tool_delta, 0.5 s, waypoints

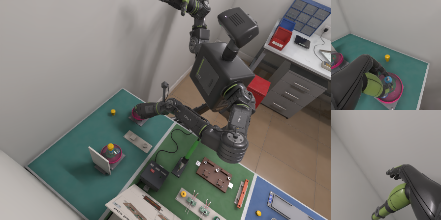R 80 288 729, -40 -5 -92, -82 -43 38, 96, tips 15 -12 123, 21 106 124, 4 106 125, -13 107 122, -28 104 102. L 17 763 576, -16 82 54, 96 0 29, 6, tips 16 -32 125, 16 -62 125, 7 -44 65, -10 -42 58, -22 -41 53. Base. Camera 856, 15 79 60, 98 -19 0

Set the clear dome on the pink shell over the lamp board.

R500500500500500500500t500500500 L500500500500500500507t500506500i499495500m500500499r500500500l500499499 B499500500
